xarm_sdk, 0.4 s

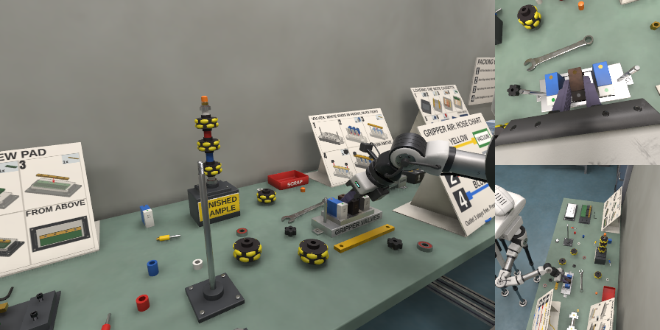R 692 -81 921, 65 16 -75, 24 -97 0, 23. Base. Camera 82 354 1238, 93 -22 -28, -25 -97 -5
arm.set_servo_cartesian([691.6, -80.8, 921.2, 179.9, -41.7, 13.8])
arm.set_gripper_position(181)
base.move(0.0, 0.0, 0.0)

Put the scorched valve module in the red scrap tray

arm.set_servo_cartesian([697.7, -80.3, 985.5, 179.8, -41.7, 13.8])
arm.set_gripper_position(2)
base.move(0.0, -0.1, 0.0)
